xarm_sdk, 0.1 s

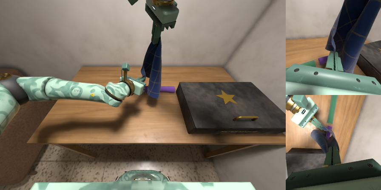R 575 -48 383, 32 5 -95, 85 43 31, 2. L 553 1 199, 80 -48 -35, -52 -85 -2, 2. Base. Head 0 50. Camera 168 0 529, 64 0 -77, 0 -100 0
right.set_servo_cartesian([575.5, -48.0, 382.9, 161.7, 5.2, 115.0])
right.set_gripper_position(13)
left.set_servo_cartesian([552.7, 0.8, 198.7, -176.4, -69.4, -34.8])
left.set_gripper_position(14)
base.move(0.0, 0.0, 0.0)
head.move(-0.1, 50.0)

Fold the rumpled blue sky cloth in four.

right.set_servo_cartesian([572.3, -52.1, 376.3, 162.7, 7.0, 123.2])
right.set_gripper_position(0)
left.set_servo_cartesian([549.5, 11.9, 202.5, -175.6, -67.3, -36.6])
left.set_gripper_position(11)
base.move(0.1, -0.1, 0.0)
head.move(-0.2, 50.0)
